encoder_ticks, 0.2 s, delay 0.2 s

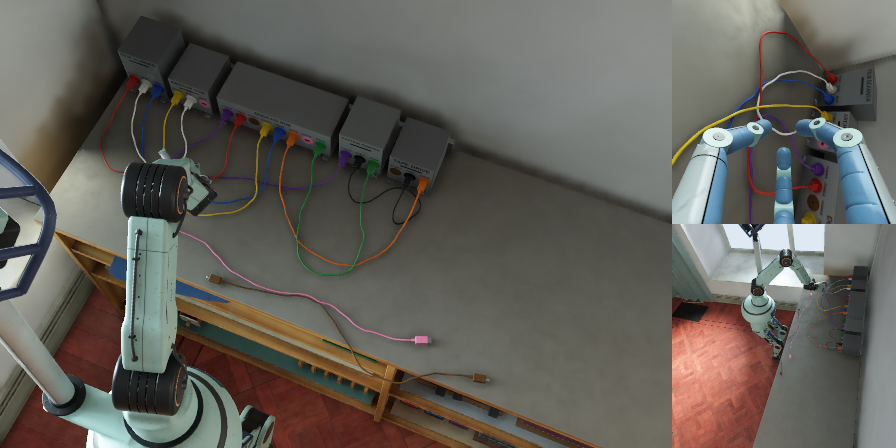R joints -16 35 117 -51 -35 69, 519 275 918, 48 62 -62, 85 -16 50, 33, tips 0 -25 147, 21 12 146, -21 12 147. Torso joints 286. Base. Camera -199 -447 2512, 40 15 -90, 36 -93 0
1868,2448,3379,1470,1650,2833,33,0,-25,147,21,12,146,-21,12,147,286,0,0,2048

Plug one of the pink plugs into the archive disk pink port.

1961,2436,3389,1096,1566,2972,33,0,-25,147,21,12,147,-22,12,147,286,0,0,2048
